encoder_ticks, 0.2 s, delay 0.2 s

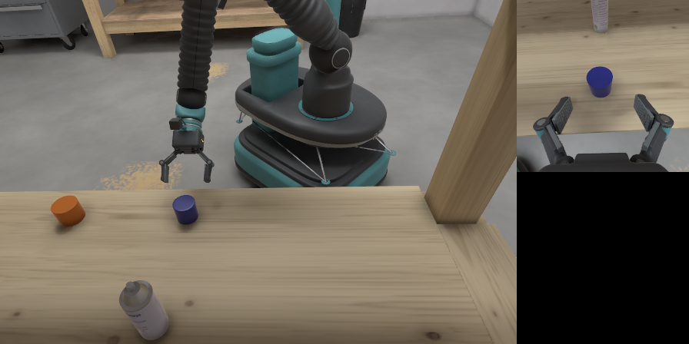R joints 112 36 128 -77 -51 -161, 39 -529 63, 57 -60 -56, -72 -69 0, 96. Torso joints 43. Camera 621 -776 613, -57 48 -66, 68 73 -6
3318,2453,3507,1171,1472,219,96,43

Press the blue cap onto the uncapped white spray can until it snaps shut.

3278,2484,3488,1222,1480,200,96,43
